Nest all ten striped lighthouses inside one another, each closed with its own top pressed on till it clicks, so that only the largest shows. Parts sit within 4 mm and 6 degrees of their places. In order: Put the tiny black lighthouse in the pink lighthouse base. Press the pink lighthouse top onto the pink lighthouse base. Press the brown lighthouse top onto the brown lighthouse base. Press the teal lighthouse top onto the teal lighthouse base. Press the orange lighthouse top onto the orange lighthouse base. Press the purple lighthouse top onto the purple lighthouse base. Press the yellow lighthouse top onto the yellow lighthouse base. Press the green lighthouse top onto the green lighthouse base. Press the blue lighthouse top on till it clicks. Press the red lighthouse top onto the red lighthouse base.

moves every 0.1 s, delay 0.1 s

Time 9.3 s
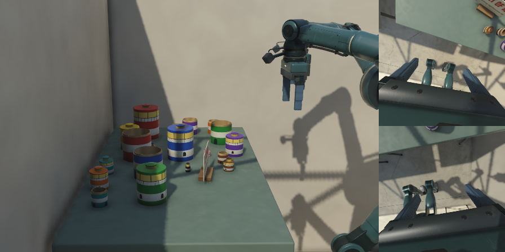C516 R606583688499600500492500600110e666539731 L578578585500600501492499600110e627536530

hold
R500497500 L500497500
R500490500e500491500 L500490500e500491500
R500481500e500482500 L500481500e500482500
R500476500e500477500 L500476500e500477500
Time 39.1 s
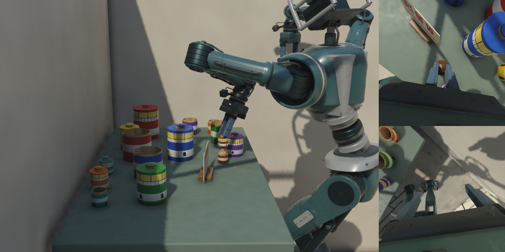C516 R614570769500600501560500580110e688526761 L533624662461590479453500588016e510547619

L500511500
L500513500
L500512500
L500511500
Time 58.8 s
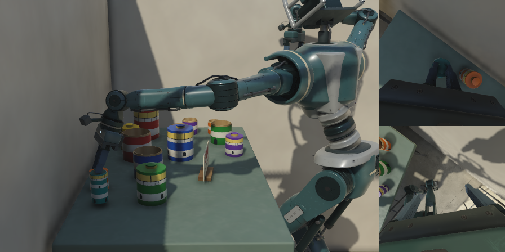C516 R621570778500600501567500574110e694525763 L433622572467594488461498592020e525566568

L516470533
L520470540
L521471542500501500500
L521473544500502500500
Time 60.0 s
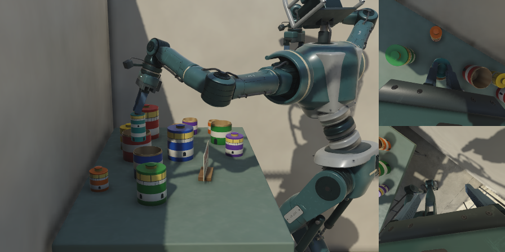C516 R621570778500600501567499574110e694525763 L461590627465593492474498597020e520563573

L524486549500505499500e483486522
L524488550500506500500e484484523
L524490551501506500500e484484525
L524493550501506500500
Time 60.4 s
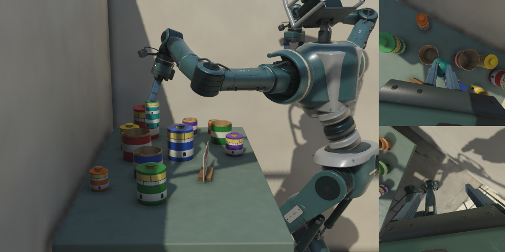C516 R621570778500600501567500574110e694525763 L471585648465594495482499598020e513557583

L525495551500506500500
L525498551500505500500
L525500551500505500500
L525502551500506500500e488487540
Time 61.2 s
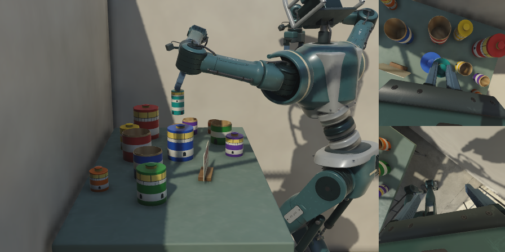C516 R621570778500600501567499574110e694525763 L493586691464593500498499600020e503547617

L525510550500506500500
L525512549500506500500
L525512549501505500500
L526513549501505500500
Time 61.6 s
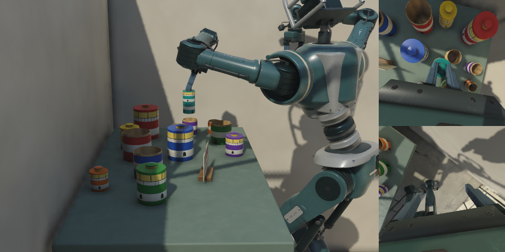C516 R621570778500600501567499574110e694525763 L504590712465593503506499600020e504546638

L526514549500506500500
L525515549500506500500
L525515549501506500500
L525516547501505500500
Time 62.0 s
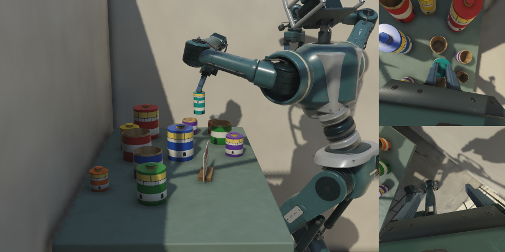C516 R621570778500600501567499574110e694525763 L515597732465594506515499599020e510549658

L524517547500505501500
L524518547500504501500
L524518546500503500500
L521517540501502500500
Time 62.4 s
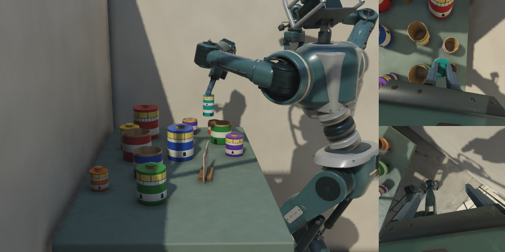C516 R621570778500600501567499574110e694525763 L525604752465593507520500598020e522553677

L517515532501502500500
L510512520
L505509511
L501505504
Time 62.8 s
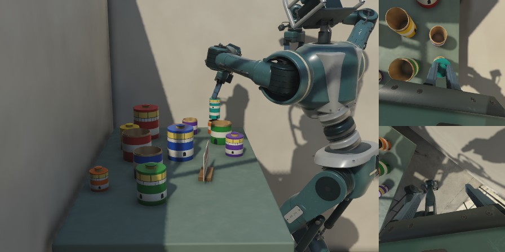C516 R621570778500600501567499574110e694525763 L530610762465593508521499598020e530557685

L500502501
hold
hold
L499501499
L498502499
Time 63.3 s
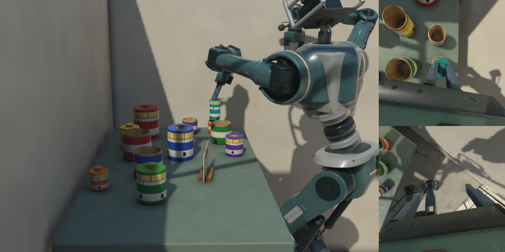C516 R621570778500600501567500574110e694525763 L530610762465593509522499598020e530557685

L499503499
L500504500
L500507500
L500509500
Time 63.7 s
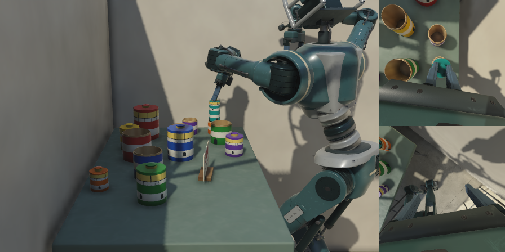C516 R621570778500600501567500574110e694525763 L530612762465593509521499598020e530558685

hold
hold
hold
L500509500
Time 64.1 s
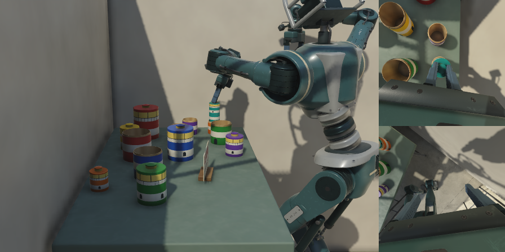C516 R621570778500600501567500574110e694525763 L530614762465593509521499598020e530559685

L500519500
L500524500
L500521500
L501516500
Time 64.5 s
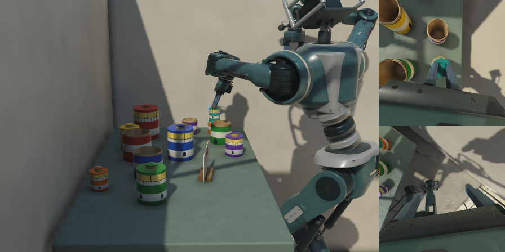C516 R621570778500600501567500574110e694525763 L530622762465593509521499598020e530563685

L501510500
L500506500
L499502500500500500520
hold
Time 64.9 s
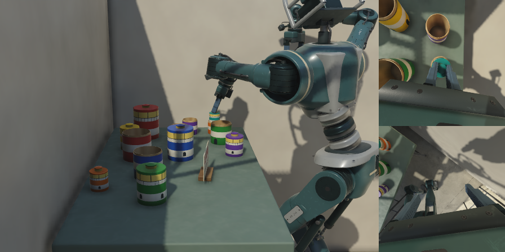C516 R621570778500600501567500574110e694525763 L530626762465593509521499598025e530565686

L500500500
hold
hold
hold
L499492498
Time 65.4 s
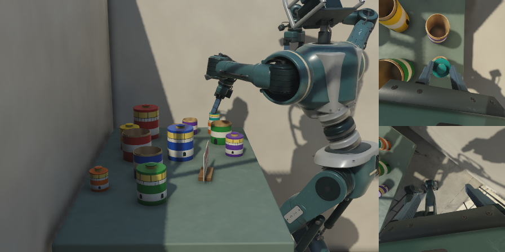C516 R621570778500600501567500574110e694525763 L530626762465593509521499598040e530565686

L495483494
L484476483
L472476471
L465478463
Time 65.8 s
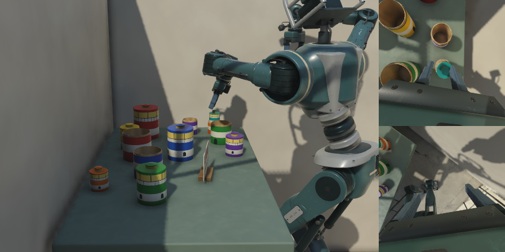C516 R621570778500600501567500574110e694525763 L524617755465593509522499598040e523559679

L464483459
L465488457
L466491456
L466494454
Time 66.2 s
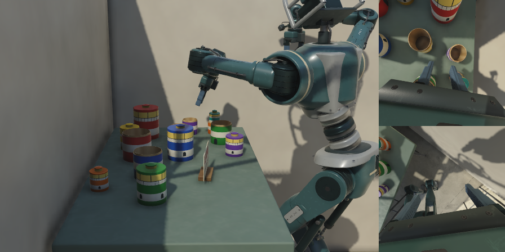C516 R621570778500600501567500574110e694526763 L509611737465593509522499598040e510555660

L467496453500499500500
L468498452500497500500
L469500452499495500500
L469502451499494500500
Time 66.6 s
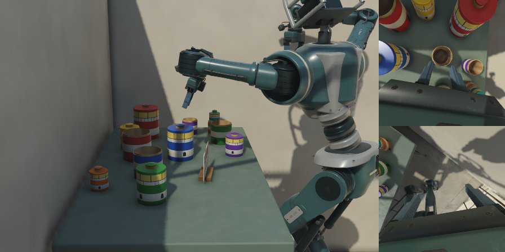C516 R621570778500600501567500574110e694525763 L495610717465593508518498598040e502555639

L469503450499493500500e495500453
L470504450499493500500e498501454
L471505450500493499500e501502453
L471505450500493499500e503506456
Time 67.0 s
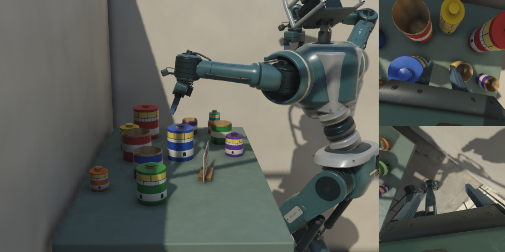C516 R621570778500600501567500574110e694525763 L482612696465594505508498600040e501556619

L471505450499493500500e506505456
L472506450499494500500
L472506450500494500500
L472506450500493500500
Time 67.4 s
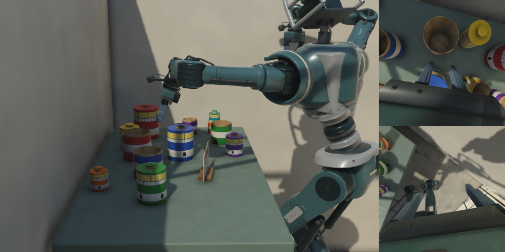C516 R621570778500600501567500574110e694526763 L470614675465594501499498600040e504559601

L472507449500493500500
L472507449499494500500
L472507449499494500500
L472506451500495500500
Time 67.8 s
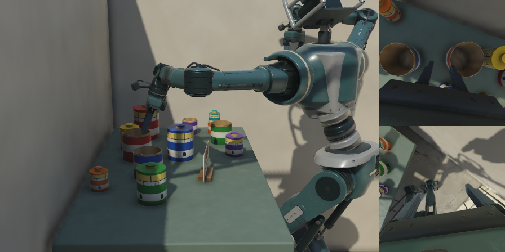C516 R621570778500600501567500574110e694525763 L458617653465594498490499599040e510562588

L472506451500497500500
L472506450
L472506450500499500500
L472506451
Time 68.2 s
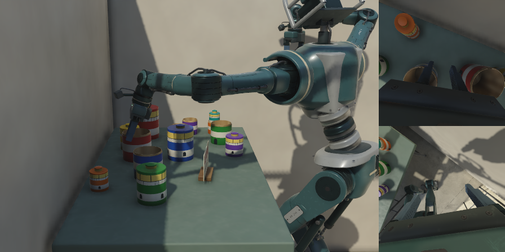C516 R621570778500600501567500574110e694525763 L445620632466594497487498599040e515564579

L471506451
L471506450
L473506452
L476507458499500500500
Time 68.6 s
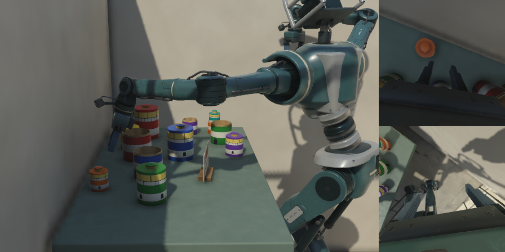C516 R621570778500600501567500574110e694525763 L433623612466594497486498599040e517565576

L480507466
L487508479
L493508489
L498506496
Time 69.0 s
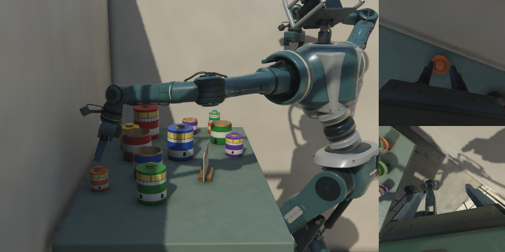C516 R621570778500600501567500574110e694525763 L427626601466594497487498599040e516566578

hold
hold
hold
L500511501e499499501
L500522501e497500503
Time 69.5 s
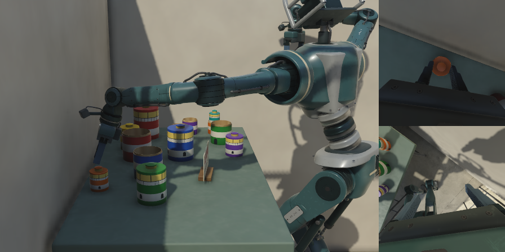C516 R621570778500600501567500574110e694525763 L427627601466594497486498599040e516566578

L500520501e497501502
L500511500e499501502
L500504500
hold
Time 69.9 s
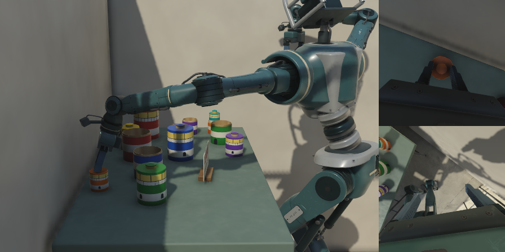C516 R621570778500600501567500574110e694525763 L427634601466594497486499599040e515566579

hold
L500500500500500500460
hold
hold
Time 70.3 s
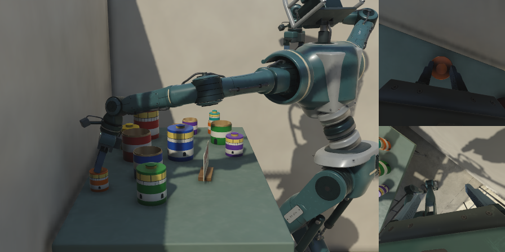C516 R621570778500600501567500574110e694525763 L427634602466594497486498599030e515566580

hold
hold
hold
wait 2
L501492500
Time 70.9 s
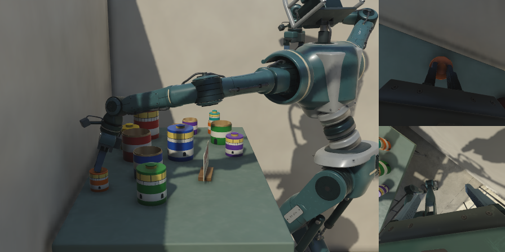C516 R621570778500600501567500574110e694525763 L427634602466594497486498599023e515566579

L501481502
L504469513
L509462524
L514462535
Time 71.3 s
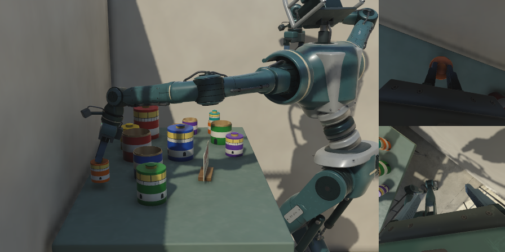C516 R621570778500600501567500574110e694525763 L429622607466594497486498599023e516565578

L516467541500501500500
L518472546500503500500
L520474547500504500500
L521477547500506500500
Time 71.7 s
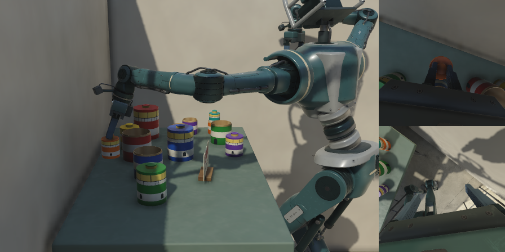C516 R621570778500600501567500574110e694525763 L437610625465594497490499599023e515563580

L522479548501508499500
L524481549500509499500e493490513
L525483548500509500500
L526485548500509500500
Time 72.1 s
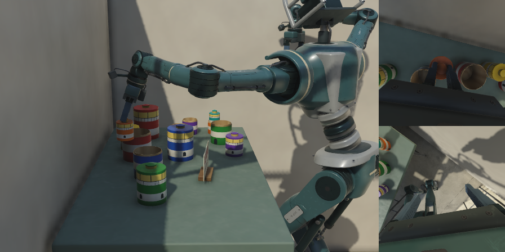C516 R621570778500600501567500574110e694525763 L447601645465594502502499600023e511559585

L527488549500510499500
L528490549500510500500
L529492548501509500500
L531493548501509500500
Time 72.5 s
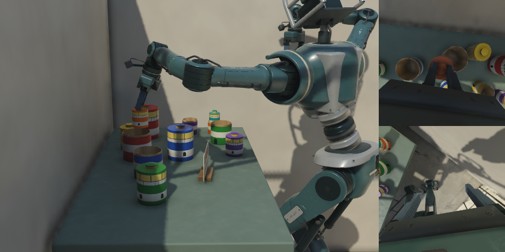C516 R621570778500600501567499574110e694525763 L459596666466594507516499599023e507556594

L531495547500509499500e491489527
L532496547500510500500
L532497548500510500500
L533498547500509500500
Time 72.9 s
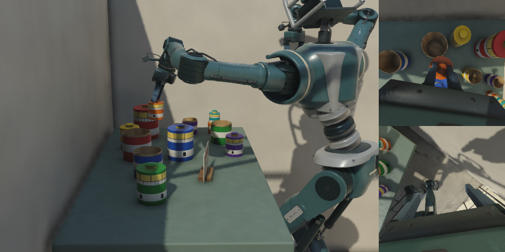C516 R621570778500600501567500574110e694525763 L473595685467594511530499595023e504553606

L533499547500509500500
L533500546501510500500e497491535
L533501546501510499500
L534501547500509499500
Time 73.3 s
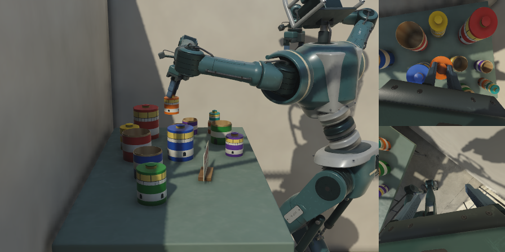C516 R621570778500600501567499574110e694525763 L487594705469594516543499590023e502549622

L534503547500509500500
L534504546501509500500
L533503545501509500500
L534504545500508500500
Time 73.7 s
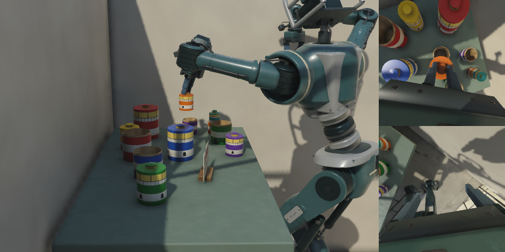C516 R621570778500600501567499574110e694525763 L502596725471594519554499584023e504548641

L535505546500507500500
L534506546501505500500
L533506545501503500500
L533507544
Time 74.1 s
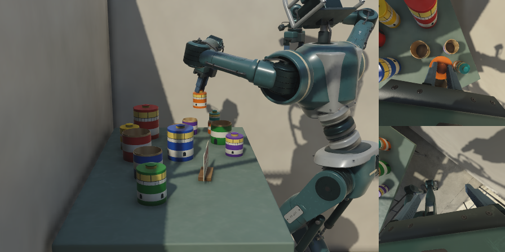C516 R621570778500600501567499574110e694525763 L516598744473594521560499580023e511549660

L533508543
L529509537
L523510530
L514511519
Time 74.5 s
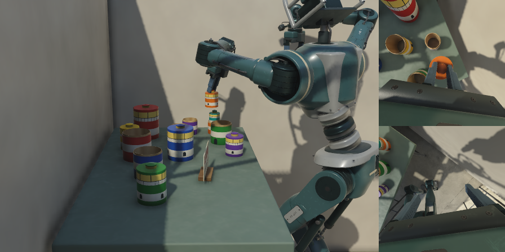C516 R621570778500600501567499574110e694525763 L529602760473594521560499580023e522551677

L506510509
L501506502
hold
hold
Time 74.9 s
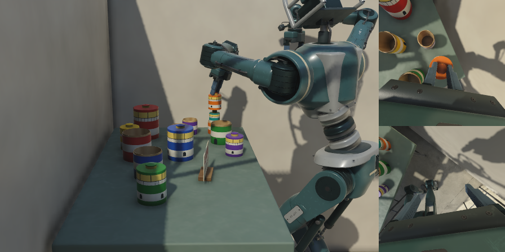C516 R621570778500600501567500574110e694525763 L530605762473594522560499580023e524553679

hold
L500506500
L500512500
L500514500
L500511500
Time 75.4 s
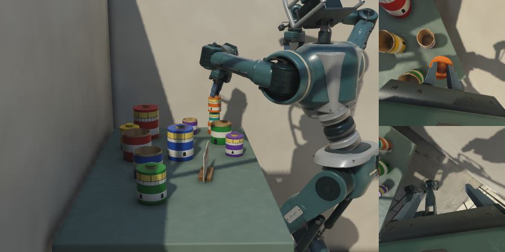C516 R621570778500600501567500574110e694525763 L530609762473594522560499580023e523555679

L500511500
L500510500
L500506500
hold
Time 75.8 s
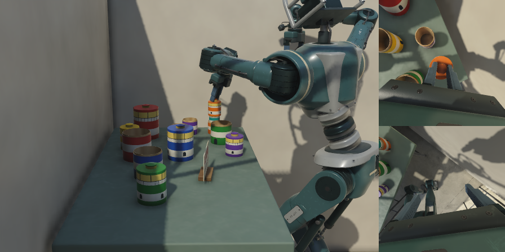C516 R621570778500600501567500574110e694525763 L530613762473594522560499580023e523557679

hold
L500507500
L500514500
L500517500
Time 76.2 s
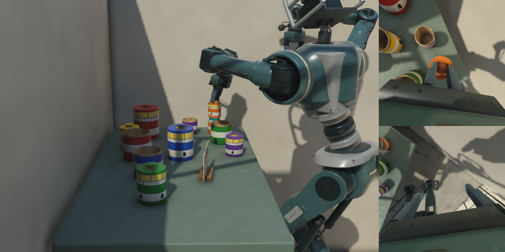C516 R621570778500600501567500574110e694525763 L530615762473594522560499580023e523558679

L500515500
L500514500
L500515500
L500515500
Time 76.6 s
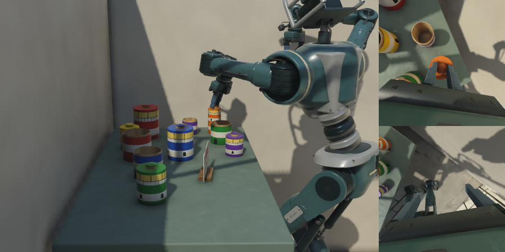C516 R622570778500600501567500574110e694525763 L530620762473594522560499580023e523561679

L501520499
L501520499
L501518499
L500511499
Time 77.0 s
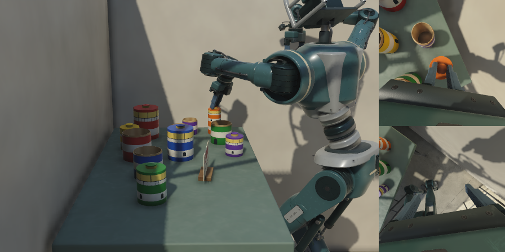C516 R622570777500600501567499574110e694525763 L530621762471593523560499580023e523561680

L500503499
L500497499
L500493500
L500492500
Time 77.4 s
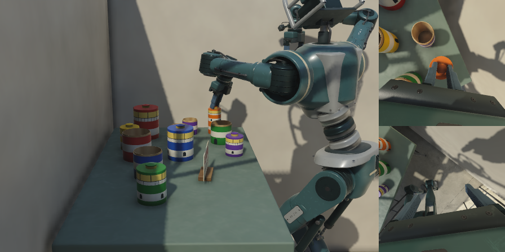C516 R621570778500600501567500574110e694525763 L530620762473594522560499580023e523560679

hold
hold
hold
L500492500
L499481500
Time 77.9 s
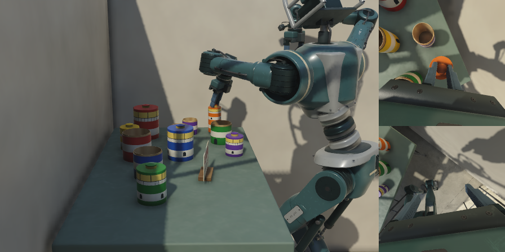C516 R621570778500600501567500574110e694525763 L530619762473594522560499580023e523559679

L495467498
L489457495
L478456494
L466462495500500501500
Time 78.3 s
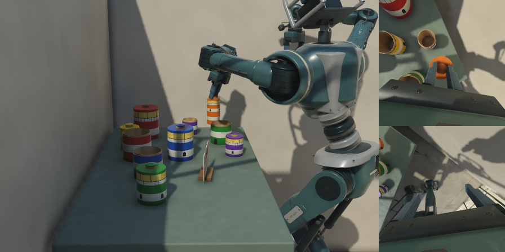C516 R621570778500600501567500574110e694525763 L527604761473594522560499580023e522552676

L455476497
L451490499
L457504501
L468514502
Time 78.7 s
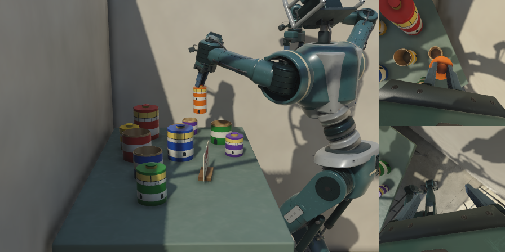C516 R621570778500600501567500574110e694525763 L509595760473594522560499580023e520551674

L482516501
L494512501
L500506500
L501502500
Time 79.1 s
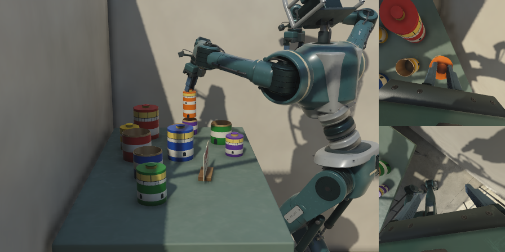C516 R621570778500600501567500574110e694525763 L502601761472594522560499580023e519554674

L500500500
hold
hold
L500502501
L500505501
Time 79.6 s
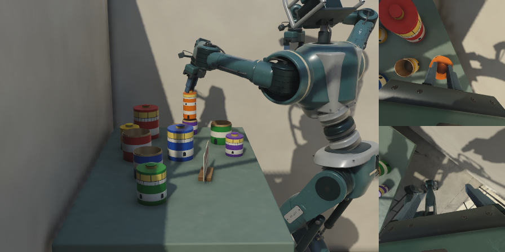C516 R621570778500600501567500574110e694525763 L502602761472594522560499580023e519554674

L500508500
L501510500
L500507500
L500503500
